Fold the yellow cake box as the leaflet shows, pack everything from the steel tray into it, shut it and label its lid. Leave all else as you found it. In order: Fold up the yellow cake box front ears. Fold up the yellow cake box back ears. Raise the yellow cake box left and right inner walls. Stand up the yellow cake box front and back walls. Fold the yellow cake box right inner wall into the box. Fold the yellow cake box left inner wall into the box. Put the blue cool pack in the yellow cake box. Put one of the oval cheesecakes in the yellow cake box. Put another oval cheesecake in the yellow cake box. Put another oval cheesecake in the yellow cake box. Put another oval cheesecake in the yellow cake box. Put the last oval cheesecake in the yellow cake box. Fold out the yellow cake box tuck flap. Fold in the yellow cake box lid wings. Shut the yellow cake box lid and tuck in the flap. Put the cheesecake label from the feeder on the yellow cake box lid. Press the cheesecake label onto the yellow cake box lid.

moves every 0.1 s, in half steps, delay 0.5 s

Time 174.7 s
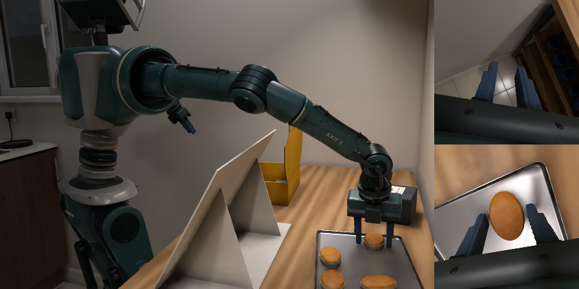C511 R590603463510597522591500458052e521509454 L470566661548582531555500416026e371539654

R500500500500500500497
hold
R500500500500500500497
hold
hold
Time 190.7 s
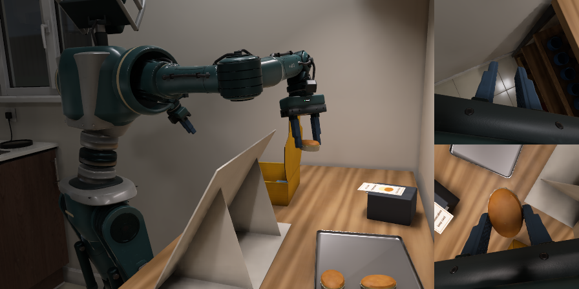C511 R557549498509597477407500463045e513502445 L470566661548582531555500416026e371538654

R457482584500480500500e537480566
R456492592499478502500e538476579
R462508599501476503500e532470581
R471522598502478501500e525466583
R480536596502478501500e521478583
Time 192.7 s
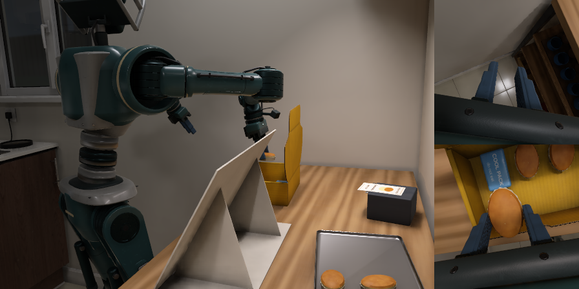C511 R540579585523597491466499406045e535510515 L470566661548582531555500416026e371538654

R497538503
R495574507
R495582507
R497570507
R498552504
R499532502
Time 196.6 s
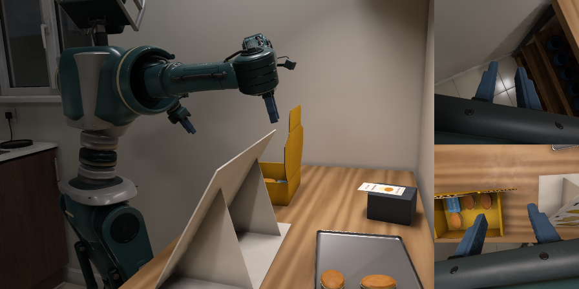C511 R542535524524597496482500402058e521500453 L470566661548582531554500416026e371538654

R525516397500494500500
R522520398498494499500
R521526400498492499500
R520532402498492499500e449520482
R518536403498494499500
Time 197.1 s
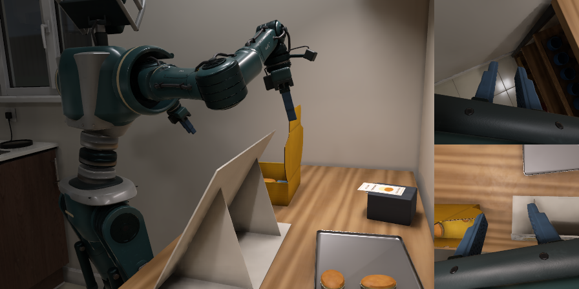C511 R549531496524597497488500401058e502506436 L470566661548582531554500416026e371538654

R518540403498494499500
R517544405500492500500
R518548408500492500500
R517552409498494499500e484510497
R518554414498494499500e487514499
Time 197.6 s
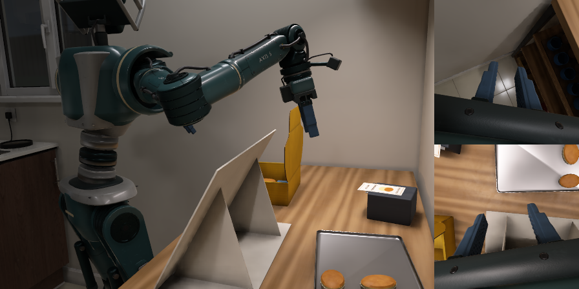C511 R556538468524597499495500400058e485512428 L470566661548582531554500416026e371538654

R518558418498492499500e496510500
R517566420498492499500e504508502
R519572425500494500500e511510505
R521578437500494500500e521512507
R524588454498492499500e528514510
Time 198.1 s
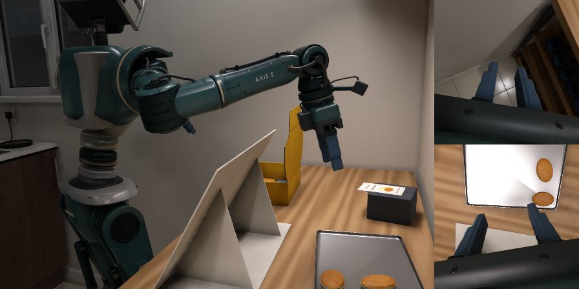C511 R561551442524597501502500400058e476514426 L470566661548582531554500416026e371538654

R524588469498492499500e529516513
R515554485
R506516496
hold
hold
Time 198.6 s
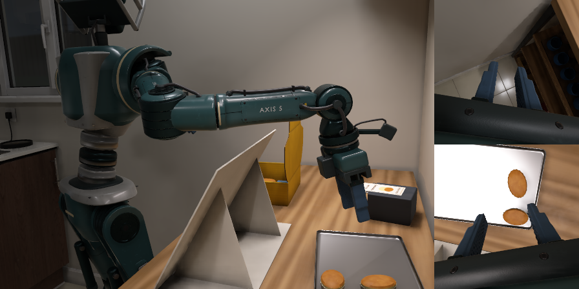C511 R566570421524597503509501400058e478517426 L470566661548582531554500416026e371538654

hold
hold
Re501492498
Re502476496
Re506466496
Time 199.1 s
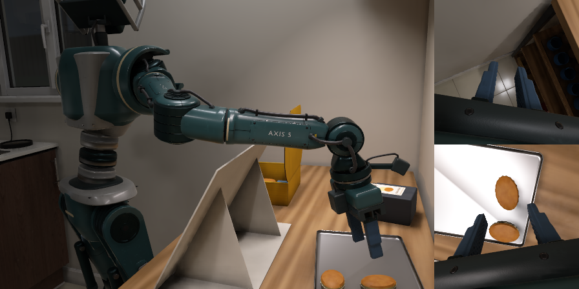C511 R569582417524597503512500401058e482519428 L470566661548582531555500416026e371538654

Re508462497
R501498498e510460498
Re509460499
Re508462501
R502498501e510466502
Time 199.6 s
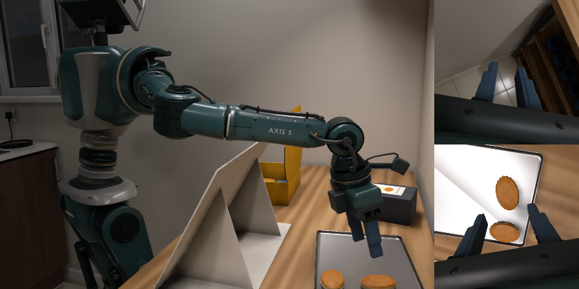C511 R569582417524597503512500401058e483517428 L470566661548582531554500416026e371538654

Re512468503 Le500502500
Re513470506
hold
hold
R509536499
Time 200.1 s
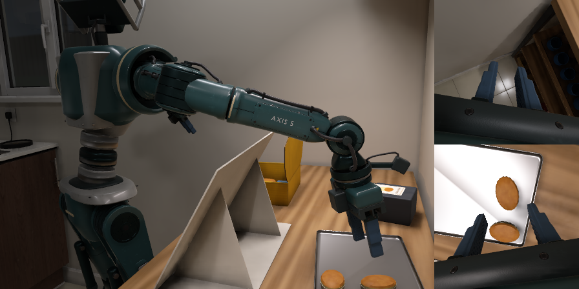C511 R569582417524597503512500401058e485506427 L470566661548582531554500416026e371538654

R515576500500498500500
R519586502
R514574502
R510552502
R508530501
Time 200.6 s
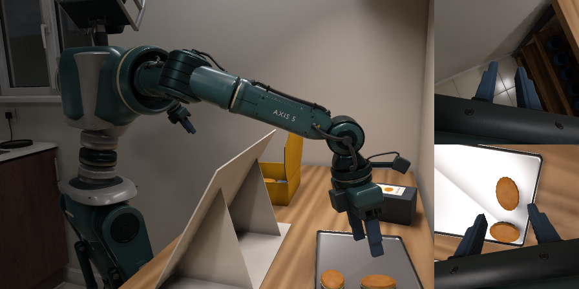C511 R570583417524597503512500401058e487501428 L470566661548582531554500416026e371538654

R504514500
hold
hold
R500500500500500500497
hold
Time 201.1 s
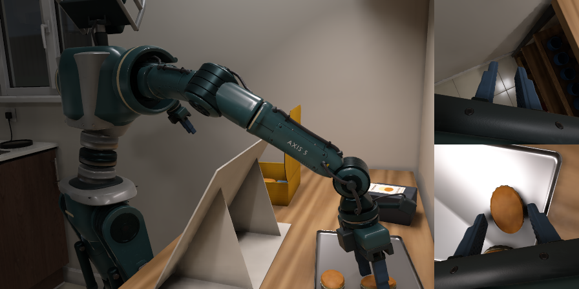C511 R574601417524597503513500401058e499508434 L470566661548582531554500416026e371538654

R500500500500500500497
hold
R500500500500500500497
R500500500
R500500500500500500497
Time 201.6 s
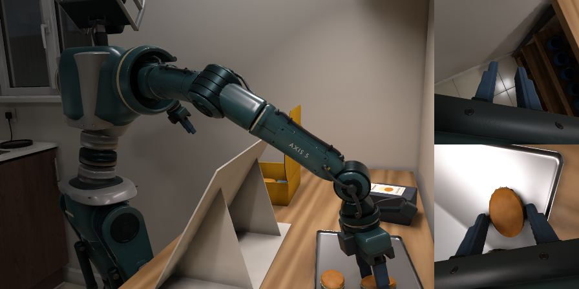C511 R574602417524597503513500401055e501508435 L470566661548582531555500416026e371538654

hold
R500500500500500500497
hold
R500500500500500500497
hold
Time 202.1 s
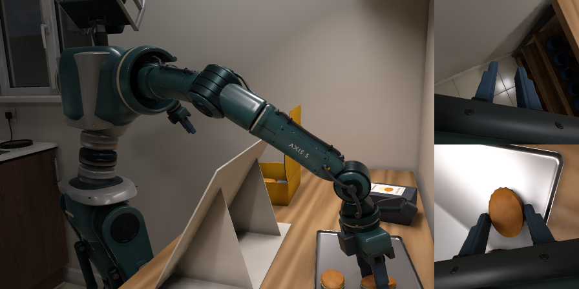C511 R574602417524597503513500401046e501508435 L470566661548582531555500416026e371538654

hold
R496470500
R493438506
R496426529
R504428561
R507432579
R507438586
R503442589
R501442590
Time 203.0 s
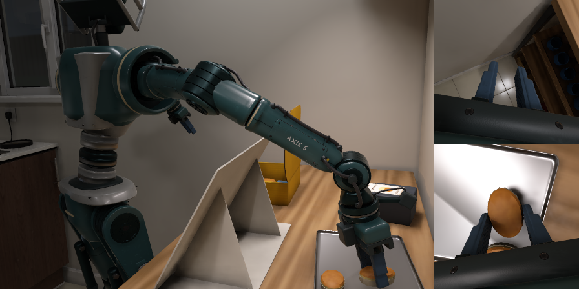C511 R573596418524597503513500401045e496506432 L470566661548582531555500416026e371538654

R497444588501502498500
R495444587503504499500
R494444589502506501500e507500503
R492446590502508501500e515504506
R488446588500508500500e517504507
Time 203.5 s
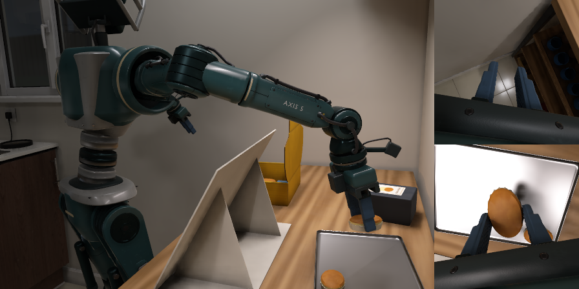C511 R574578438524597503513500401045e490498430 L470566661548582531555500416026e371538654

R482448586500508500500e518506508
R480448587502508501500
R475448587502508501500
R469450587502508501500
R464452584500508500500
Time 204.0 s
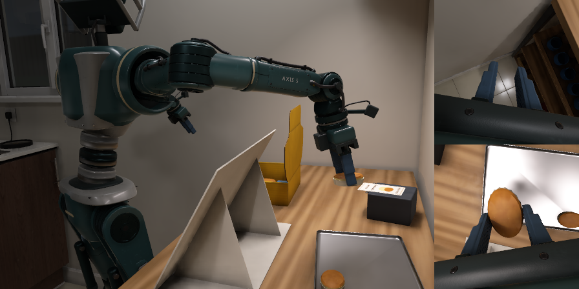C511 R572562463524597502508500400045e491496430 L470566661548582531555500416026e371538654

R459452585500506500500
R457454584502506501500
R454458582501508503500
R449462583501508503500
R445464583500508500500
